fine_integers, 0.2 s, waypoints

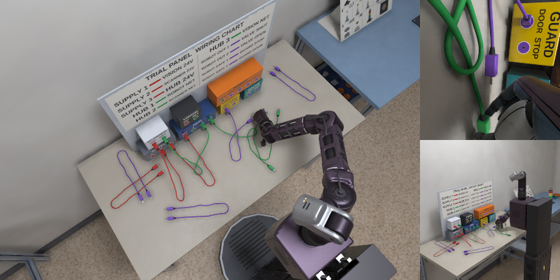R 551 -340 12, 19 -72 -67, 97 26 0, 14, tips 13 21 104, 13 57 106, 5 37 62, -8 34 55, -18 33 50. Base. Camera 153 259 1322, 32 -22 -92, -58 -81 -1
55120,-34035,1180,14575,19057,-6515,1351,1266,2093,10422,1253,5731,10561,506,3678,6239,-808,3363,5548,-1754,3313,4962,0,0,0

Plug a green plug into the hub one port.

55114,-34036,1192,14573,19062,-6518,760,1271,2482,10421,1310,5145,10558,473,3611,6210,-813,3354,5545,-1733,3315,4970,11,15,-4
